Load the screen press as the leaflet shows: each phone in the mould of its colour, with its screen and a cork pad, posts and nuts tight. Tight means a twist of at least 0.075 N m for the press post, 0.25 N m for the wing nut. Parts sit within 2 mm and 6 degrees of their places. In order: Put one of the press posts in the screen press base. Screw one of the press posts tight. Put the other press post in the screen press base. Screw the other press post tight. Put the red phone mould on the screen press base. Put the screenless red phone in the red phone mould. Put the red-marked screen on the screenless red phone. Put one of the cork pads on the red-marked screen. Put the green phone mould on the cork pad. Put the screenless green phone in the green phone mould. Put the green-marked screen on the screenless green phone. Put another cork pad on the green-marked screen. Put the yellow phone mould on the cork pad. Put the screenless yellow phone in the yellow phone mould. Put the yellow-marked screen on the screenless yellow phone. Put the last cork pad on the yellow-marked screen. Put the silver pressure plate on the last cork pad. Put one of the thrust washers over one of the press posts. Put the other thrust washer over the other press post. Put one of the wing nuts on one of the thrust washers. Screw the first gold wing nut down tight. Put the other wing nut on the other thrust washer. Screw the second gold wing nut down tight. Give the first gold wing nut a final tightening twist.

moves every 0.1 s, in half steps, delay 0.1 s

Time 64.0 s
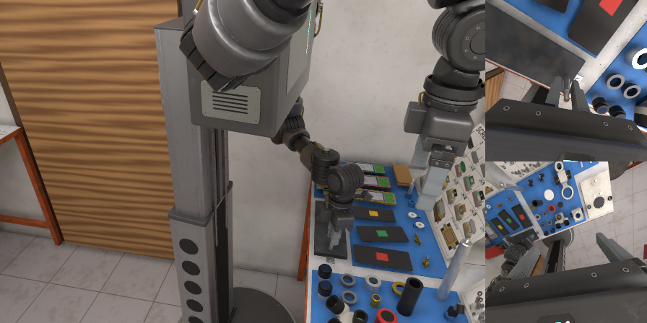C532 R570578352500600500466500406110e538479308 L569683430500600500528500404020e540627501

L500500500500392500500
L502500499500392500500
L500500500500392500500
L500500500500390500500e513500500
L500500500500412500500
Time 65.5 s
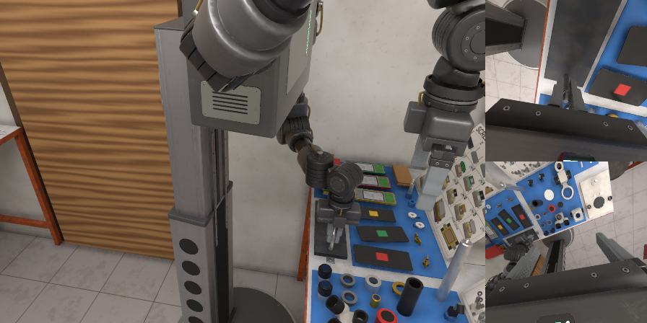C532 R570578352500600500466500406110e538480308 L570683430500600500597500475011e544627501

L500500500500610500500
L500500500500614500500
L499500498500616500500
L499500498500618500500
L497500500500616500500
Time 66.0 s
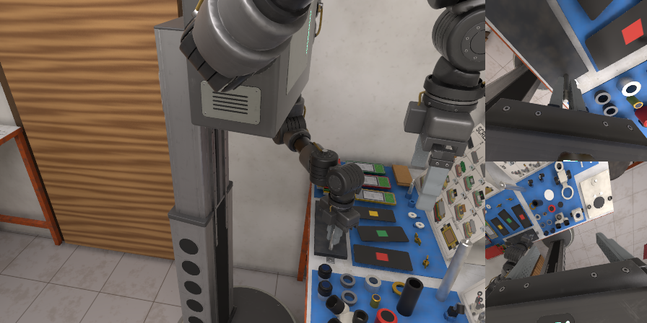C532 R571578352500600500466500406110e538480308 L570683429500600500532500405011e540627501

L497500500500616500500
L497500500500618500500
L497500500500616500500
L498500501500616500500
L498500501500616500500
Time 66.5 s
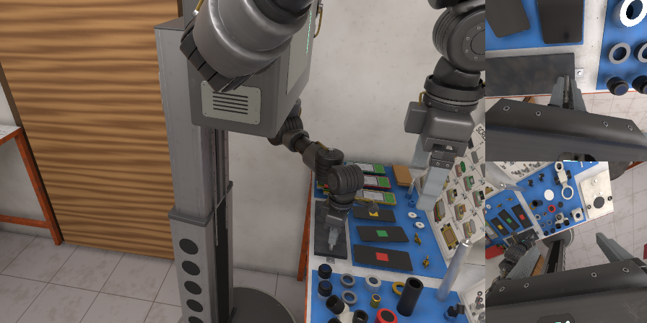C532 R571578352500600500466500406110e538480308 L570683429500600500437500422011e537627499

L498500501500618500500
L497500502500616500500
L497500502500616500500
L498500501502618499500
L498500501502618499500
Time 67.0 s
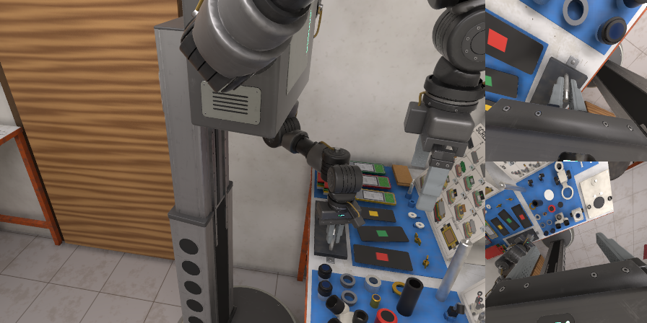C532 R571578352500600500466500406110e538479308 L569683429500600500401500513011e534627496

L497500500500616500500
L497500500500602500500
L497500500500586500500e498498474
L498500501502566499500
L498500501500554500500
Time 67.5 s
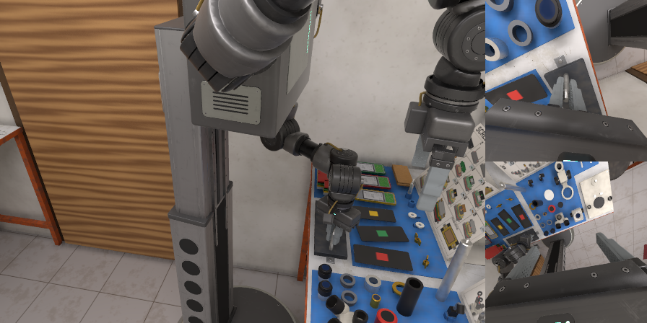C532 R571578352500600500466500406110e538479308 L569684429500600500442500581011e533627490

L498500501500532500500
L498500501
hold
hold
L498500501500500500525
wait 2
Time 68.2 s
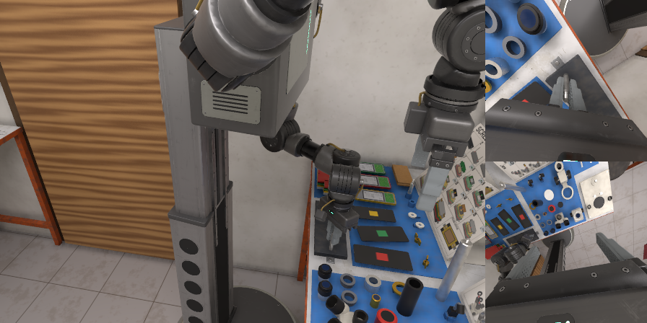C532 R571578352500600500466500406110e538479308 L569684429500600500454500589011e533627489

hold
hold
hold
L502500499500476500500
L500500500500434500500
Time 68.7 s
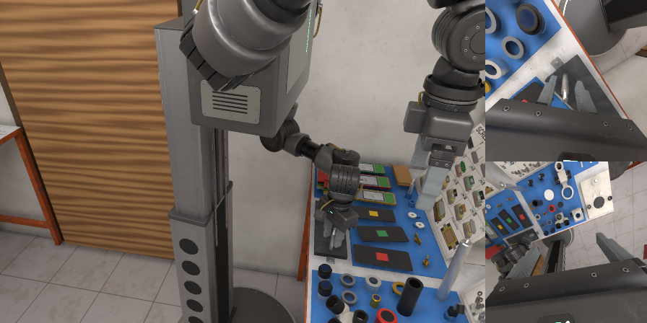C532 R570578352500600500466500406110e538479308 L569684429500600500453500588036e533627490

L501500502500398500500
L500500503500386500500
L500500500500384500500
L500500500500384500500
L502500499500386500500
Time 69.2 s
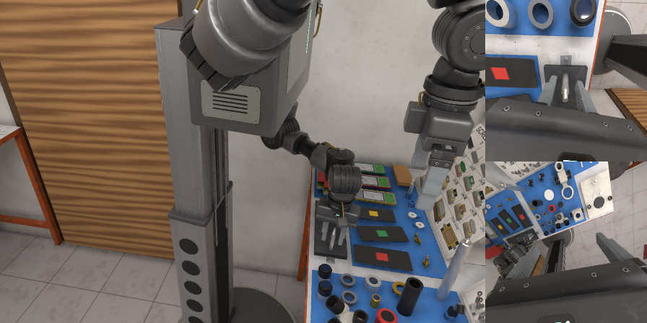C532 R570578352500600500466500406110e538479308 L569684430500600500402500520036e534627495

L500500500499386498500
L500500500499386498500
L500498500500386500500
L500498500500408500500
L500500500500452500500
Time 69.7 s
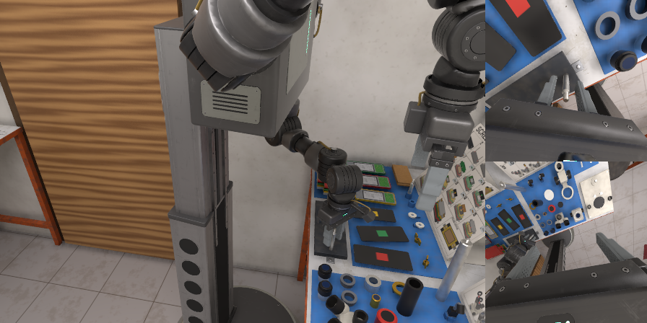C532 R570578352500600500466500406110e538479308 L569683429500600500430500429036e536627499

hold
hold
hold
L498464501
L498432501
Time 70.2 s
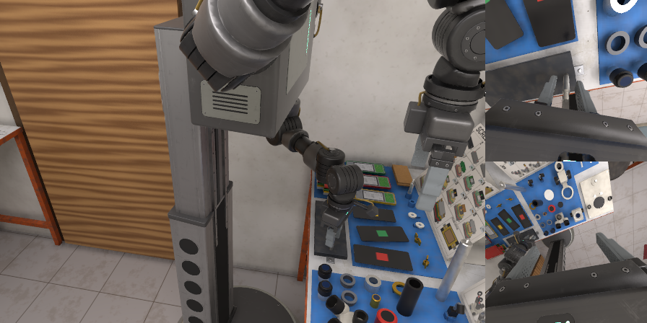C532 R570578352500600500466500406110e538479308 L569683430500600500439500421036e536627499

L499424498
L501444502500498500500
L512466509500494500500
L527486519500486500500
L553498537500470500500
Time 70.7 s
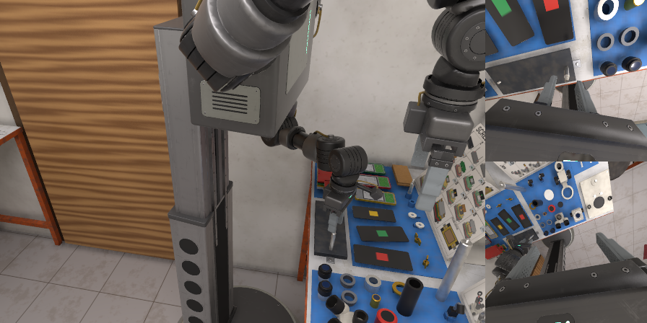C532 R570578352500600500466500406110e538479308 L571669431500600500441500419036e533627498

L575502556500456500500e502500503
L593502570502446499500e506500501
L601502577502440499500e516502498
L605502579500438500500e528502497
L608502579500438500500e536502495
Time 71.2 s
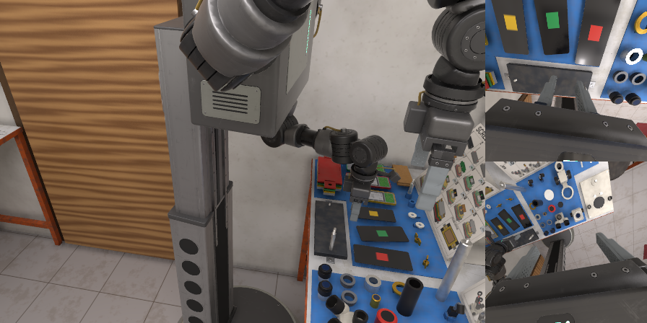C532 R570578352500600500466500406110e538480308 L591670446500600500479500402036e535627497

L608502579502438499500e547500492
L606502577502438499500
L608502579502438499500
L608502579502440499500
L609502581502438499500
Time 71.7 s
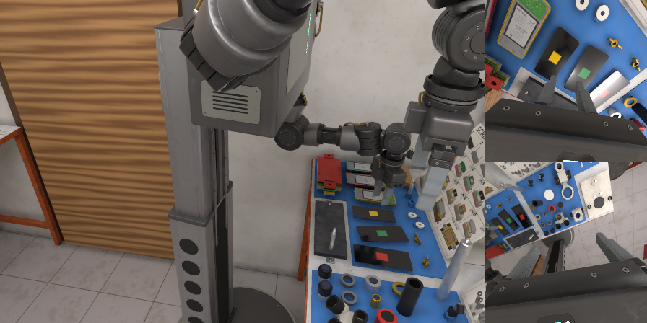C532 R570578352500600500466500406110e538479308 L618670465499600500532500405036e549627494

L606502577500438497500
L606502577500438497500
L604502577502440499500
L601500574502444499500
L591500567502450499500
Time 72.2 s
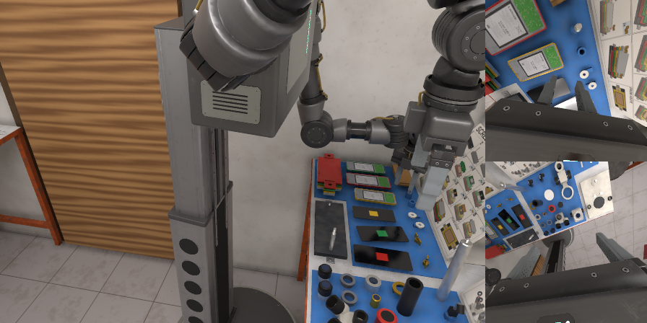C532 R570578352500600500466500406110e538479308 L644671484500600500576500434036e570622495

L569498551502462499500
L541498531502474499500
L519500516
hold
L500498500500500500500
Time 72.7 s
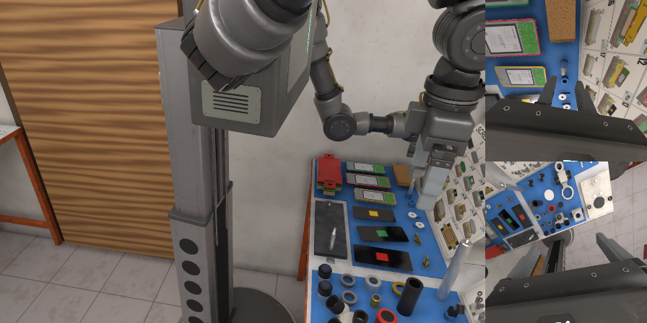C532 R571578352500600500466500406110e538479308 L657671494500600500589500455036e580618496

hold
hold
L499500506
L496500511
L494502515
